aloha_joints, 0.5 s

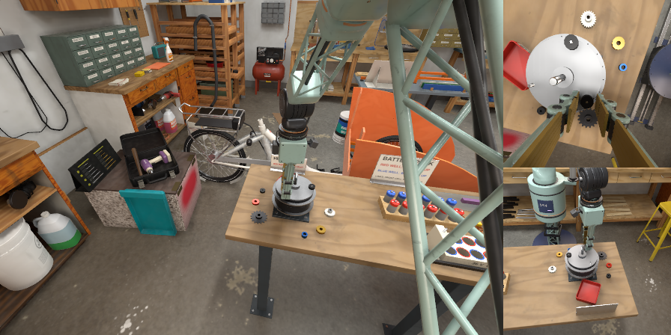R joints -28 36 104 0 40 101, 699 349 147, 0 0 -100, -96 -29 0, 35. Torso joints 148. Base. Camera 61 241 732, 74 29 -60, 36 -93 0
[-0.482, 0.626, 1.817, -0.002, 0.697, 1.764, 0.20, 0.148, 0.000, 0.000, 0.000]

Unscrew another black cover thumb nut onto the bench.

[-0.482, 0.626, 1.817, -0.002, 0.698, 1.798, 0.00, 0.148, 0.000, 0.000, 0.000]
